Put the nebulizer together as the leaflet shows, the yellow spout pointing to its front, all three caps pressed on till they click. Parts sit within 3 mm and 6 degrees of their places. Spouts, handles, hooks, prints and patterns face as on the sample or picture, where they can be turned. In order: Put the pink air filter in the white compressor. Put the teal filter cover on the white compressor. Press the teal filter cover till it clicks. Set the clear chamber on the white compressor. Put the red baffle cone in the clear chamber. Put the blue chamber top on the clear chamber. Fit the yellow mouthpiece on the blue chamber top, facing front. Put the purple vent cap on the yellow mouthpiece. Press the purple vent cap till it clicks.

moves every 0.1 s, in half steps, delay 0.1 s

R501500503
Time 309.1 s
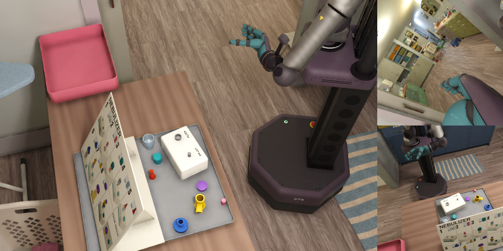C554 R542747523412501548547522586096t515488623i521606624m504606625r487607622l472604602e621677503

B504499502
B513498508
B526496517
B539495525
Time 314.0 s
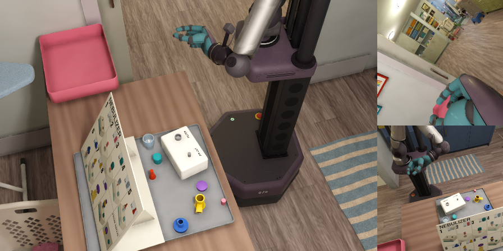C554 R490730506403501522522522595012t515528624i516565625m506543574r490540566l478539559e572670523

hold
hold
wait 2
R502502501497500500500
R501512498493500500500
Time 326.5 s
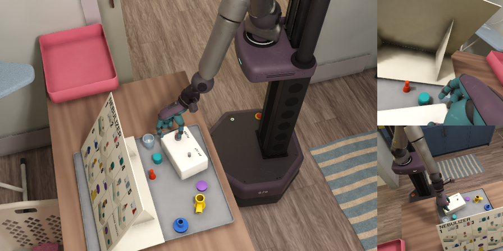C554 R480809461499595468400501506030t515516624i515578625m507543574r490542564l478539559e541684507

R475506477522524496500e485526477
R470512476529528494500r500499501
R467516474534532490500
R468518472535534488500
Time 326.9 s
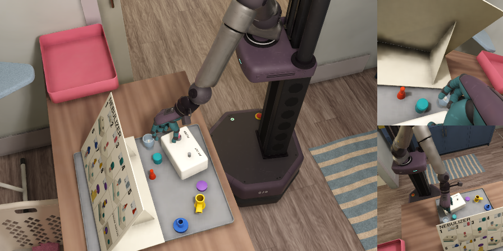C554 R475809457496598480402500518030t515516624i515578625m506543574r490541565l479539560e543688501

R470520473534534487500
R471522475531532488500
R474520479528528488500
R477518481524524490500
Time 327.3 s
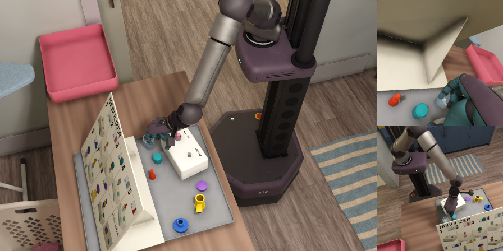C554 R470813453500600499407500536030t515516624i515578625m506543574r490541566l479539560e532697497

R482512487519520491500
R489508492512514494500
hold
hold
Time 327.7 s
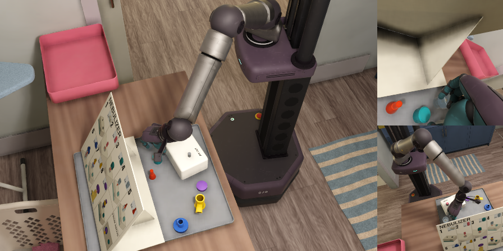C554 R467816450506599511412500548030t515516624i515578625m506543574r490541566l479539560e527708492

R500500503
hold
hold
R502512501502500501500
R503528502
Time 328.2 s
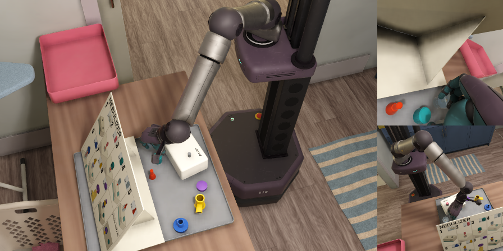C554 R466816450507599512413501549030t515516624i515578625m506543574r490541566l479539560e526709492

R504546505
R505554506
R506556509e498534482
R506550509
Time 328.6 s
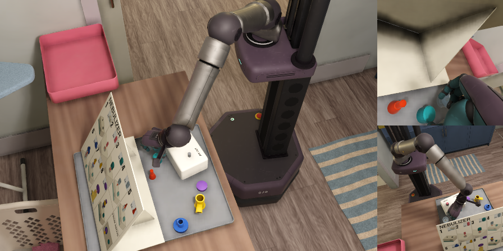C554 R467822450507599513413500549030t515516624i515578625m506543574r490541566l479539560e525713490

R504540508
R505528506
R504516505
hold
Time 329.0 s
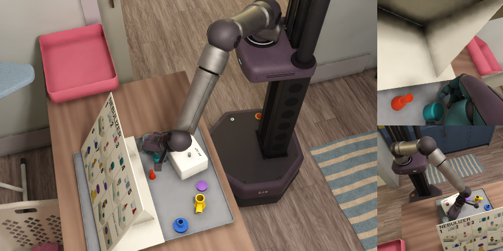C554 R467830451507599513413500549030t515516624i515578625m506543574r490541566l479539560e525717488

hold
R502500501
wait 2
Rt500505500i500495500
hold
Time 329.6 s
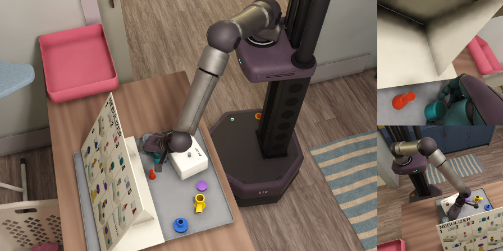C554 R467831451507599512413500549030t515516624i515578625m506543574r490541566l479539560e525717487

Rt500505500
Rt500505500i500495500
Rt500504500
Rt500504500i500495500
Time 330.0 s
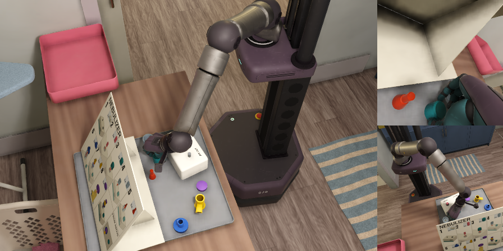C554 R467831451507599512413500549021t515522625i515572625m506543574r490541566l479539560e525717487

Rt500505500i500495500
Ri500495500
Rt500503499i500497499
Rt500507498i500493498m500500498r500500499l500501498
Rt500511497i501489497m500500497r500500497l500500497
Rm500500497
Rt501512497i502488497m500500497r500500497l501500497
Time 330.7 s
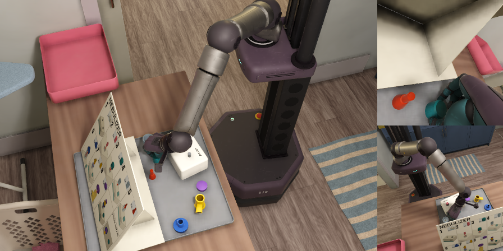C554 R467831451507599512413500549016t515525624i515568625m506544572r490541564l479539558e525717487

Rm500500497r500500497
Rm500500497l501501498
Rt501511498m500500497r499500497l500500498
hold
Rm500500497r500500497l500500498
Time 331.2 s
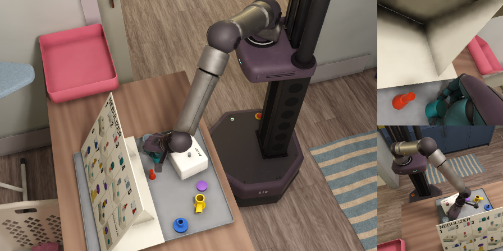C554 R467831451507599512413500549015t515526624i516568625m506544568r490540560l479540555e525717487

hold
Rm500500497r500501498l500501498
hold
R502496501
Rm500501499r500501499l500501499
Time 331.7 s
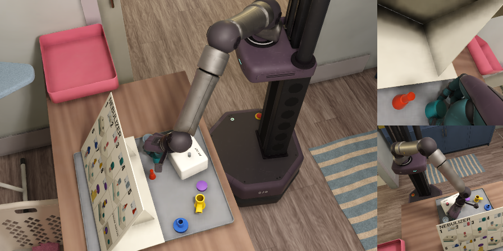C554 R467831451507599513413500549015t515525624i516568625m506544564r490541557l479540552e525717487

hold
hold
R502480504r499501499l500501500
R502460504
R505428506500494500500
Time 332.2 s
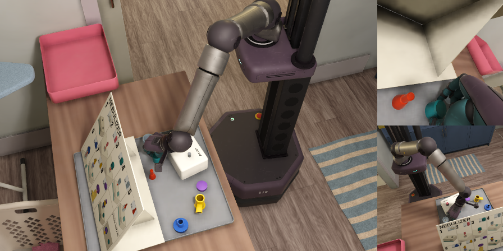C554 R467830451507599513413500549016t515525624i516568625m506545563r490542556l478542551e525717487

R507404507500490500500e521430530
R512382511500484500500e530412541
R517370514500480500500e535404550
R532374531500476500500e543396563
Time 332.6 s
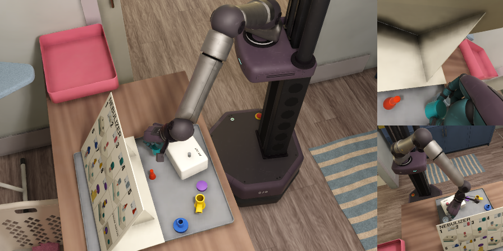C554 R468814452506599513410500543016t515525624i516568625m506545563r489542556l478542551e528707492

R549392548500474500500
R571430566500474500500
R583466577500476500500
R581496576500480500500
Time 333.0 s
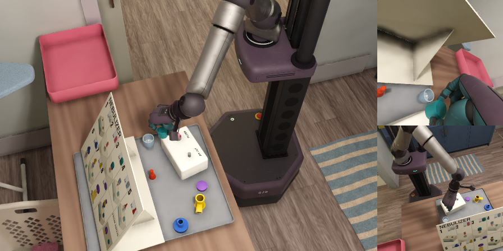C554 R476798460504599513405500530016t515525624i516568625m506545563r489542556l478542551e535690503

R571510569500484500500
R554512551500488500500t502512497i501489497r500501500
R538510537
R522506521
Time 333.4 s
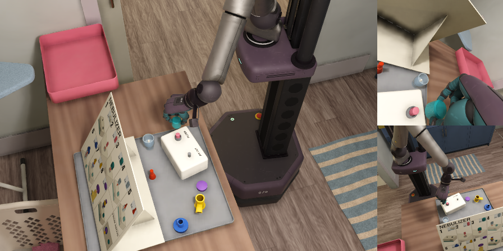C554 R487800470503599513402500521016t515525624i515568625m506545563r490543556l478542551e542681510

R512504511501498498500
hold
hold
R500498503
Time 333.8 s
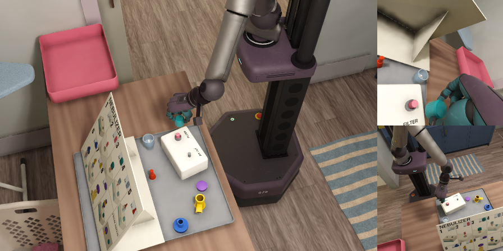C554 R489800472503599514402500520016t516526624i515568625m506545563r490543556l478542551e543680511

hold
R501500496
R499504484
R495508472502500501500e498518472
R494514461
R494518461
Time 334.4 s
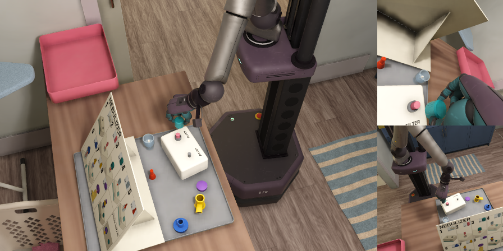C554 R489801470503599514402500520016t516526624i515568625m506545563r490543556l478542551e542682510

R494520471502500501500
R496520485
R499518494
R501518498
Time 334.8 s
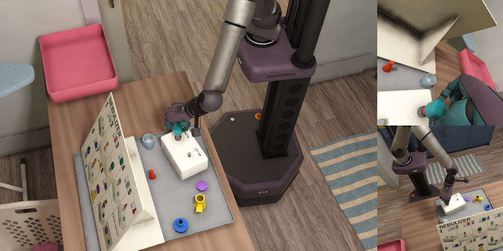C554 R487804464503599515402499520016t516526624i515568625m506545563r490543556l478542551e541686504

R502520501
R502524501
R500526503
R500524503t500511497
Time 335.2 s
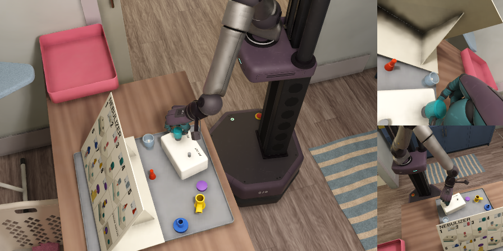C554 R487807464503599515402499520016t516526624i515568625m506545563r490543556l478542551e540688502

R500522503
R503516502
R502510501
hold
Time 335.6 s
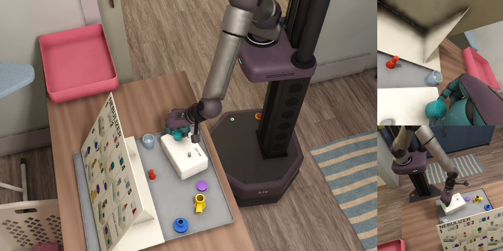C554 R487812464503599515402499520016t515525624i515568625m506545563r490543556l478542551e539690500

hold
hold
Rt501509498i501492498
Rt500503500i500497500
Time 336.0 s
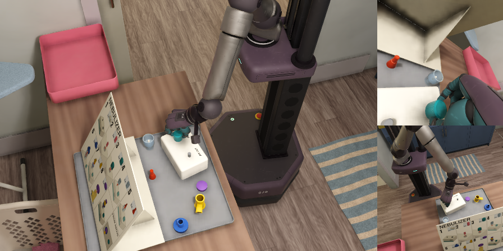C554 R487813463502599515402499520016t515525624i515568625m506545563r490543556l478542551e539690500

Rt500499500i500501500
R503496502t500497500i500503500
R503480502t500495500i500505500
R503466502497500500500
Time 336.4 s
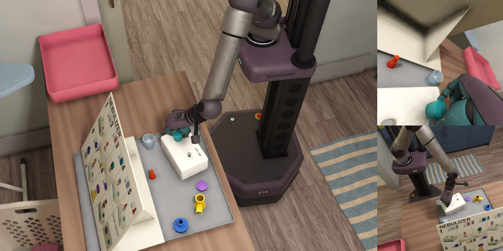C554 R487812463502599515402499520019t515523624i515570625m506545563r490543556l478542551e539690500

R505462504492500501500m500499503r500499502l500499502
R508470506482500504500m500500506r500498504l500499503
R511482505477500505500i500501500m500500506r500498507l501498505e526474521
R513490507472500505500t500499500m500500506r500500504l501499503e530476517
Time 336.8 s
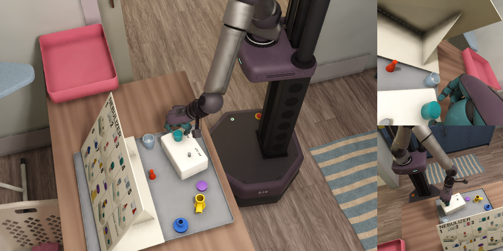C554 R488807464501600510402499520024t515520624i515574625m506544567r490542559l478541553e541687503

R514494505471500506500m500500505r500500502
R513496507471500506500m500499504r500500502l501499503
R514496505471500506500m500500502
R513498507471500506500m500500502r500500502
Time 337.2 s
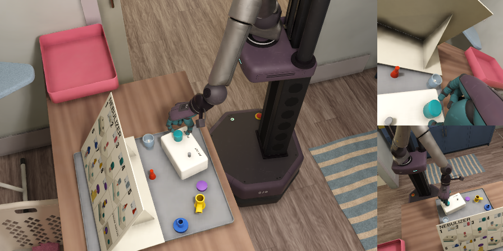C554 R489806463498600494402499520025t515519624i515575625m506543573r490541563l479540557e546683506

R513498507471500506500r500500502l500500502
R513498507471500506500
R514498508469500505500
R515498506469500505500r500499501
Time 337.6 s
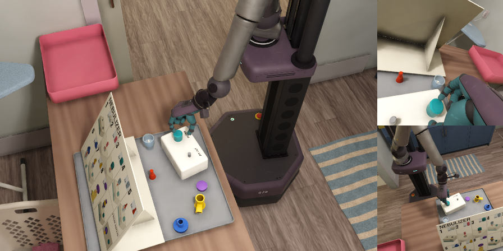C554 R491806463494597478402499520025t515519624i515575625m506544574r490541565l479539560e551681506

R514500508471500506500
R514500508472500505500
R511506505475500504500
R509508504479500502500
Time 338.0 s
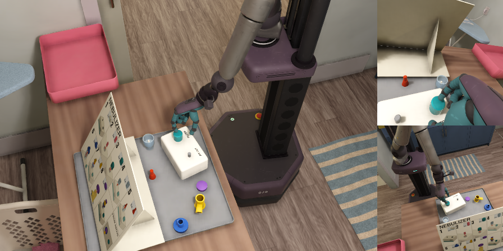C554 R493806464492593464402499520025t515519624i515575625m506544574r490540566l479539560e556681505

R507516500486500502500
R507522500
R506528499
R507536500e487526473
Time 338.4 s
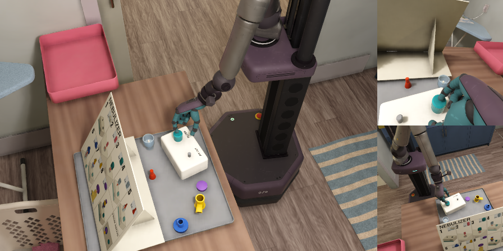C554 R493807464490589456402499521025t515519624i515574625m506544574r490540566l479539560e551682505

R508542499i499501501e485528472
R510546497e484528471
R510544497i498503501e482524477
Ri497503502
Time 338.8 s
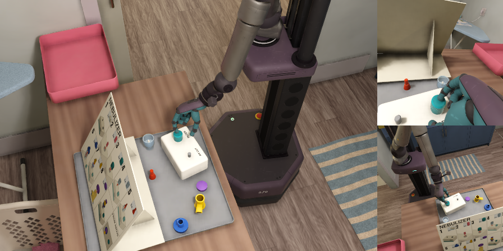C554 R493808464485588455402495521024t515519624i517573624m506544574r490540566l479539560e551683503

Ri497504502
hold
R509542494i496504503
hold
R509534494t500493500i494513502
